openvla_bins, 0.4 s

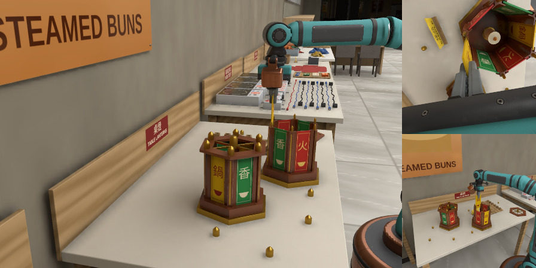R 255 -121 1406, 0 96 29, 96 7 -26, 2. Camera 580, 0 -96 -29

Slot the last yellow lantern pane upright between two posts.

128 178 143 128 128 128 0
